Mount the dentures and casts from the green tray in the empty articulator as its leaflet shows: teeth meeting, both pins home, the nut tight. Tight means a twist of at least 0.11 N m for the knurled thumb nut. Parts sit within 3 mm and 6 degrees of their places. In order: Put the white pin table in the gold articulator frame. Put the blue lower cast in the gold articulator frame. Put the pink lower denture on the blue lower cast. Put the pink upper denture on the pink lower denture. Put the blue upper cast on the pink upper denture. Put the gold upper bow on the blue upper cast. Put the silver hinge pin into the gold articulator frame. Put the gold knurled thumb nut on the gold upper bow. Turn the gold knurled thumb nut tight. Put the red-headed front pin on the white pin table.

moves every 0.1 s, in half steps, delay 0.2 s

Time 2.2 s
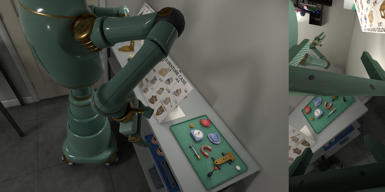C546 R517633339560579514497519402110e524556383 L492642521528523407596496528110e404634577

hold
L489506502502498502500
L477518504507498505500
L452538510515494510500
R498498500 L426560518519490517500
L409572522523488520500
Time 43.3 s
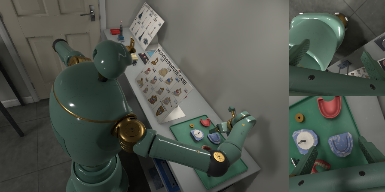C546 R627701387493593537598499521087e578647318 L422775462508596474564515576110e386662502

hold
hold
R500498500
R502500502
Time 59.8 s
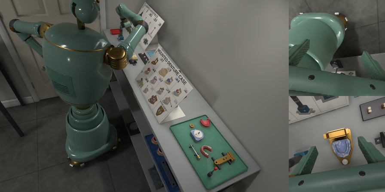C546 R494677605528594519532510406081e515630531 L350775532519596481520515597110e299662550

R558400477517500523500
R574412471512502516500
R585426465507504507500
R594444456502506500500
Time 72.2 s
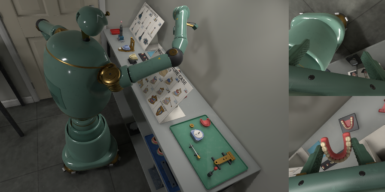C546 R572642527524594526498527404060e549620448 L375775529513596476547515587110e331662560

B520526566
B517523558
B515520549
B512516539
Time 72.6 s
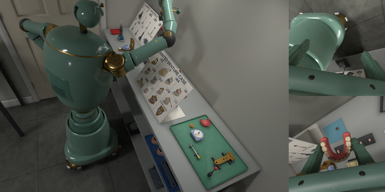C546 R550642570519594530517527405060e543620487 L357775532518596479529515595110e308662554

B508511528
B505506516
hold
hold
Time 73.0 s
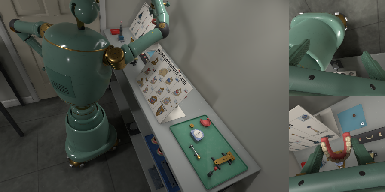C546 R538642586516594531525527407060e539620503 L349775533519596481521515597110e299662550

hold
hold
hold
hold
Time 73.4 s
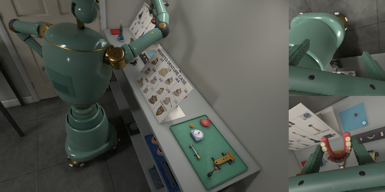C546 R538642587516593532525527407060e539620505 L349775533519596481520515597110e298662550

R489512502
R472528510498500498500
R448552518498498498500
R431570525498496500500
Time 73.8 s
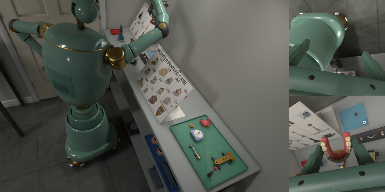C546 R536645588516594531525527407060e539621506 L349775532519596481520515597110e298662550

R420582530501494504500
R412586532505494509500
R410588532504494511500
R410588532505492509500
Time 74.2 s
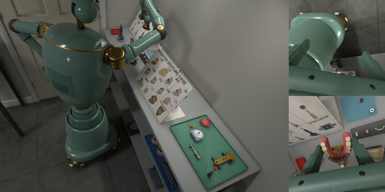C546 R520662594514594532528527408060e537630513 L349775533519596481520515597110e298662550

R416590531498494500500
R421590528487498490500
R425592524479500476500
R432592521475502470500
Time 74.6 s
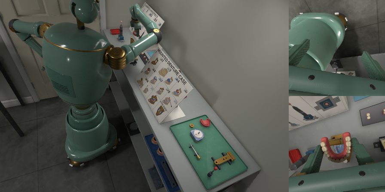C546 R502681602513595529531524408060e529640524 L349775532519596481520515597110e298662550

R443590517478502472500
R453582515483500479500
R472568508492500489500
R487544504
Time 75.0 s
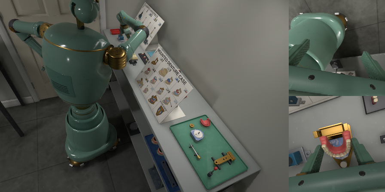C546 R490699606530594514532504405059e513643535 L349775533519596481520515597110e298662550

R498522500
hold
hold
hold
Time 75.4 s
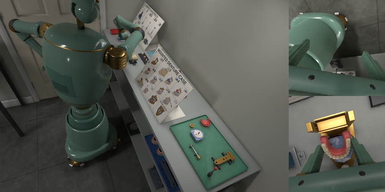C546 R489707607534593512531501405058e506648538 L349775532519596481520515597110e298662550

hold
R496494497497498504500
R494486497494498509500
R492480497490500527500
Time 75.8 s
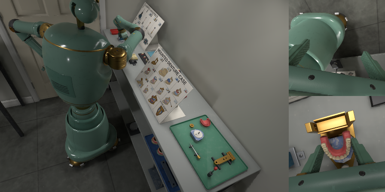C546 R488707607533594512532501405058e505648539 L349775533519596481520515597110e298662550

R489480494485500542500
R485488490482498546500
R482498487485498540500
R485512490492498525500
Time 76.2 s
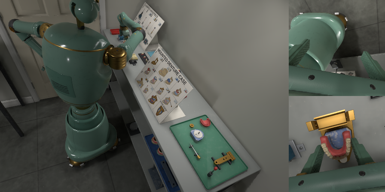C546 R485703605508600503533500406058e508648538 L349775533519596481520515597110e298662550

R495520495496500510500
R498516498
hold
hold
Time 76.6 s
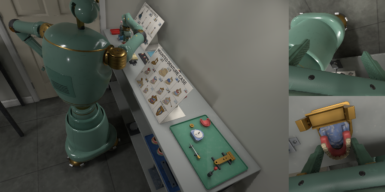C546 R484707604496600499534500406058e509652537 L349775533519596481520515597110e298662550

hold
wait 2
R500498502
R498498502
hold
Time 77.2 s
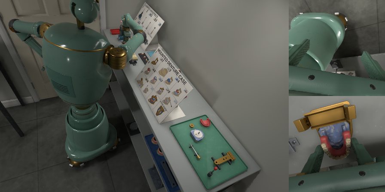C546 R484707604497600499534500406058e509652537 L349775533519596481520515597110e298662550

hold
hold
R504500499
R506502501
R508506501502498500500
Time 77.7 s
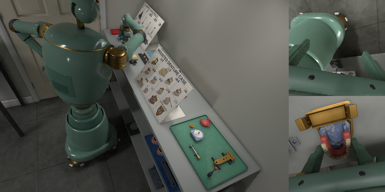C546 R483707604497600499534500406058e509652537 L349775533519596481520515597110e298662550

R510506502
R510506500502500498500
R506508499
R502510500
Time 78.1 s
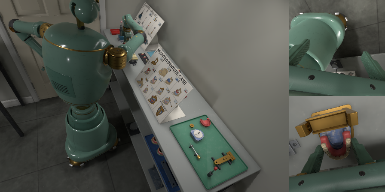C546 R485708605497600500535501406058e509652537 L349775533519596481520515597110e298662550

R500510500
R500510500
R500510498
R500510498
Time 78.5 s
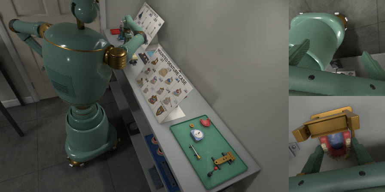C546 R486710605497600500534501406058e510654537 L349775533519596481520515597110e298662550

R498510498
R498508498
R498506498
hold
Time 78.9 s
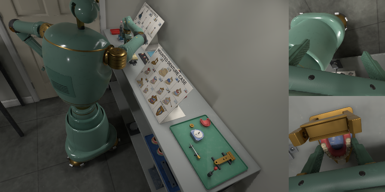C546 R486712605498600501534501406058e510655537 L349775533519596481520515597110e298662550

hold
R498502498500500502513
R498498498
hold
hold
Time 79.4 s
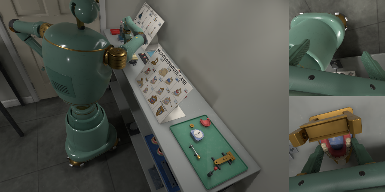C546 R486712605497600500534501406072e510655537 L349775533519596481520515597110e298662550

hold
hold
hold
R500486500
R500468500500498500500
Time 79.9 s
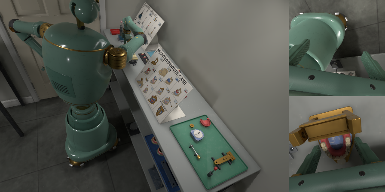C546 R486712605497600500534501406071e510655537 L349775533519596481520515597110e298662550

R500444498502494500500
R504422499506488499500
R512400498514478498500
R521388497523468498512
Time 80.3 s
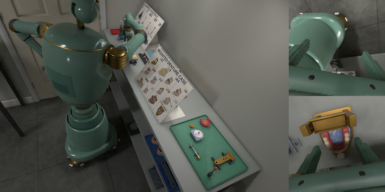C546 R486701605497600503539503408071e512648536 L349775533519596481520515597110e298662550

R536386492530462493500e562450457
R549390486531460487500
R566404478528458480500
R584418471522456475500
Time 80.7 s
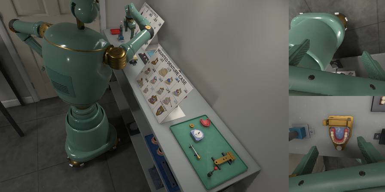C546 R493677603500597522562517423083e524637528 L349775533519596481520515597110e298662550

R599438461510454473500
R607458454500454474500
R605480452494456475500
R599492453492458476500
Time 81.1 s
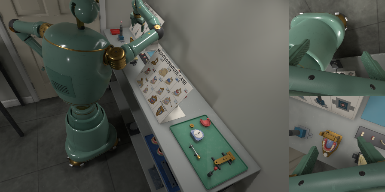C546 R513663595509594534586510450083e536629513 L349775533519596481520515597110e298662550

R577496464493468483500
R549498475494480489500
R522500489497490493500
hold
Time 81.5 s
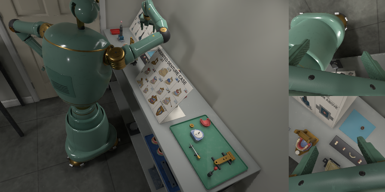C546 R529662587513594532596496472083e543627503 L349775532519596481520515597110e298662550

hold
hold
B499499498
B496494493
B492486484
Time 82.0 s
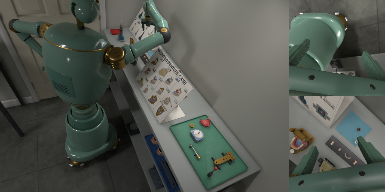C546 R530662587514594532596495474083e543627502 L349775533519596481520515597110e299662550

B488479475
B484473468
B481467461
B477462455
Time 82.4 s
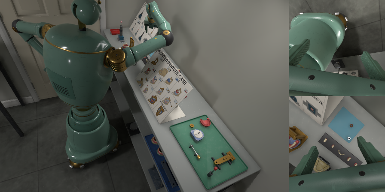C546 R541663574516594531595495468083e550627485 L357775530518596480526515595110e309662550

B474459450
R501498494 B473456447
B472455446
B471454445
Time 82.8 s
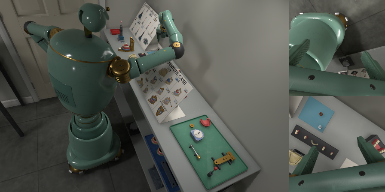C546 R564663539520594529590495456083e561627448 L376775520515596477539515591110e332662547

B472455446
B474457448
B476460452
B478464457
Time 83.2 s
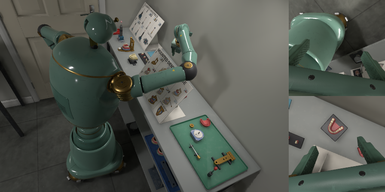C546 R584662494524594526581495442083e567627406 L395775506511596475553515584110e356662539

B482470464
B486476471
B490482479
B494489488
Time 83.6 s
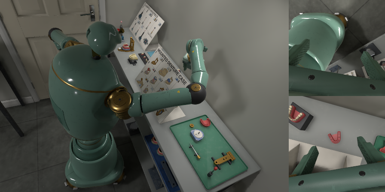C546 R594662459527594523574495433083e567627376 L409775494508596474562515577110e372662532

hold
hold
hold
hold
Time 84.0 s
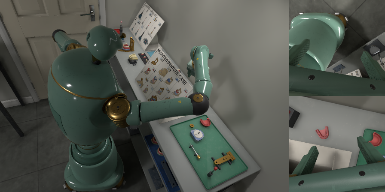C546 R596662450528594522572495430083e566627370 L412775490507596474565515575110e376662530

hold
hold
hold
R508500487500496500500
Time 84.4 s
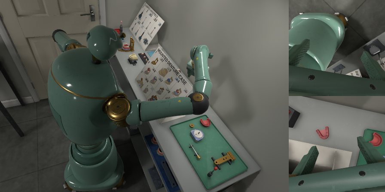C546 R596662450528594522572495430083e566627370 L412775490508596474565515575110e376662530

R519500471498492500500
R535500447496484499500
R550500427492474499500
R561508413485466492500
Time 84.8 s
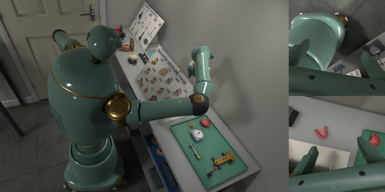C546 R599663446527594522575494434083e567628366 L412775490508596474565515575110e376662530

R566518407478462484500
R563536409475458482500
R558554418476456486500
R545574432490454500500
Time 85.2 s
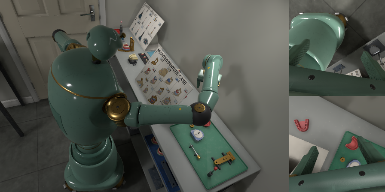C546 R612666428529594518588481456083e566630354 L412775490508596474565515575110e375662530

R531590448503452517500
R516602464517450531500
R505606479525454536500
R500596490524466528500
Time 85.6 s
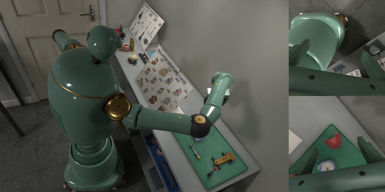C546 R620683415519596523598483490083e566639347 L412775490508596474565515575110e375662530

R498580498518478515500
R496558499509488506500
R498538498
R498518498
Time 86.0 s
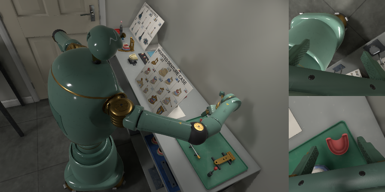C546 R621702413496592538599500512083e567649348 L412775490508596474565515575110e376662530

hold
R500498500
hold
R500502500
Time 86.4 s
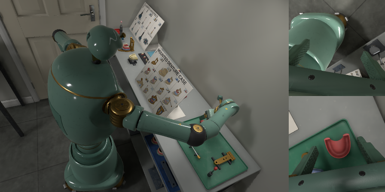C546 R621706412495592539599500513083e567650348 L412775490508596474565515575110e376662530

R498514498
R499528496500500502500
R501536496
R500536498
R498520500
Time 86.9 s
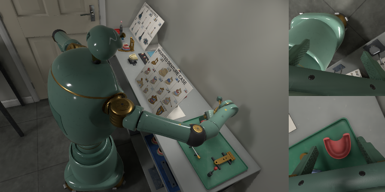C546 R621710412495592539599500513083e567653349 L412775490508596474565515575110e375662530

R498506500
hold
R500498500500500500460
R500498500500500500460
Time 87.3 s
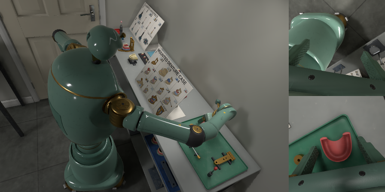C546 R621714412495592539599501513083e567654349 L412775490508596474565515575110e376662530

R500498500500500500460
R500502500500500498490
R500510500500500498460
R500504500500500498460
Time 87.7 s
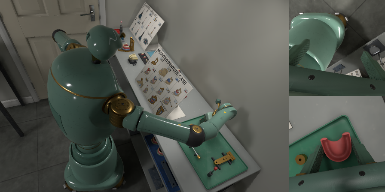C546 R621713412494592539599501513035e567654349 L411775490508596474565515575110e375662530

R500500498498500498460
R499512496498498502490
R502506500500500500495
hold
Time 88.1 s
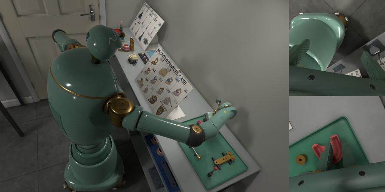C546 R621713412495592539599500513003e567653349 L411775490508596474565515575110e375662530

hold
hold
hold
R500500500500500500500
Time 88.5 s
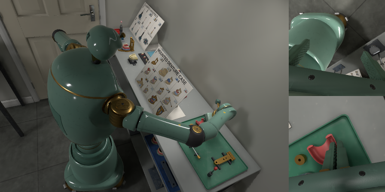C546 R621713412494592539599501513003e567654349 L412775490508596474565515575110e376662530

hold
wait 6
R500500500500500500510
hold
hold
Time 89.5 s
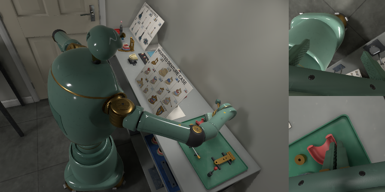C546 R621713412494592539599501513008e567654349 L412775490508596474565515575110e376662530

hold
R500496500
R500486500500500498500
R496474497500496498540
R483472493500478498540
R469476489500462500540
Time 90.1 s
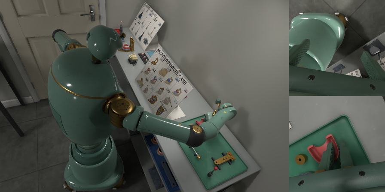C546 R621711412495592539599500513014e567652348 L412775490508596474565515575110e376662530

R467484489500460500523
R471490491500466500500
hold
R494498499500494502500
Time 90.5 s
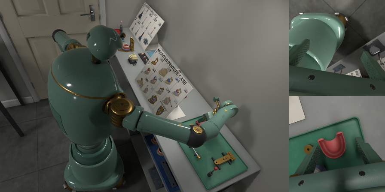C546 R616707410487592537594499534076e566651347 L412775490508596474565515575110e376662530

hold
hold
R498508500500498500500
R498518502
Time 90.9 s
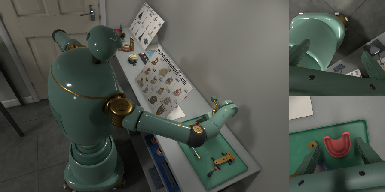C546 R614707410484592535591500542076e566650347 L412775490508596474565515575110e376662530

R498528502498498500500
R500530500
R498530500500500500500
R498522500
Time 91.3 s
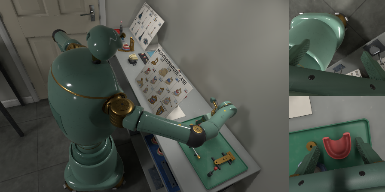C546 R613711410483592534590500543076e567652348 L412775490508596474565515575110e376662530

R498512500
hold
hold
R500500498500500500460
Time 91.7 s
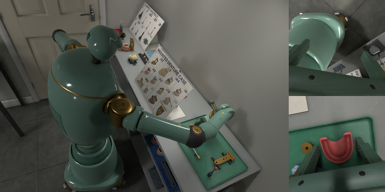C546 R613715410483592535590500543076e566654348 L412775490508596474565515575110e376662530

R500500498500500500460
R500500500500500500460
R500498500500500500490
R500498500500500500490
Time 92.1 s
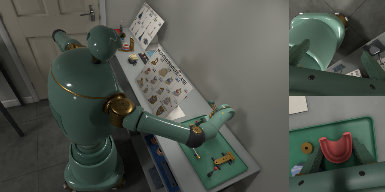C546 R614715410483592535590500543062e566654348 L412775490508596474565515575110e376662530

R500498500500500500490
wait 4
R498486500
R500470500
R500446498496506497500
R500422500493514495500
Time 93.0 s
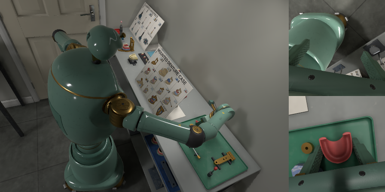C546 R614713410483592535590500543062e567653348 L412775490508596474565515575110e376662530

R504398503486524484500
R503384505480534474500
R500376510479542466500
R497378518483544465500
